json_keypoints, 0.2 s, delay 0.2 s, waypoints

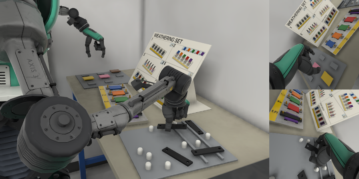R 436 -215 35, 0 -1 -100, 61 79 -1, 8, tips 18 29 107, 18 62 109, 7 43 66, -10 41 59, -21 40 53. L 371 385 155, 0 0 -100, -86 50 0, 35, tips 15 -12 124, 15 -81 126, 7 -43 74, -10 -40 66, -21 -39 60. Base. Camera 65 -768 413, 39 85 -35, 91 -41 0
{"right": {"points": [435.7, -213.6, 155.3, 427.1, -225.7, 35.4, 444.5, -203.3, 35.2], "thumb": [17.7, 29.2, 107.3], "index": [17.7, 61.7, 108.5], "middle": [6.6, 43.3, 66.0], "ring": [-9.6, 40.8, 58.7], "little": [-21.2, 39.9, 53.2]}, "left": {"points": [371.1, 385.4, 275.2, 347.4, 399.3, 155.1, 395.0, 371.5, 155.2], "thumb": [14.9, -12.2, 124.3], "index": [15.4, -81.2, 125.7], "middle": [6.6, -43.3, 73.9], "ring": [-9.8, -40.4, 65.8], "little": [-21.4, -38.9, 59.6]}, "base": [0.0, 0.0, 0.000]}

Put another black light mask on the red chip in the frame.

{"right": {"points": [414.9, -129.4, 180.7, 409.7, -138.8, 60.7, 418.9, -121.0, 60.6], "thumb": [17.2, 33.6, 104.2], "index": [18.8, 53.5, 104.4], "middle": [6.6, 44.3, 62.9], "ring": [-10.6, 42.3, 55.8], "little": [-21.1, 40.5, 52.3]}, "left": {"points": [370.1, 385.2, 275.2, 346.4, 399.1, 155.2, 394.1, 371.3, 155.3], "thumb": [15.1, -11.8, 124.3], "index": [14.5, -81.9, 125.7], "middle": [6.6, -43.3, 74.0], "ring": [-9.9, -39.9, 65.2], "little": [-21.2, -38.9, 59.6]}, "base": [0.2, 0.0, 0.000]}
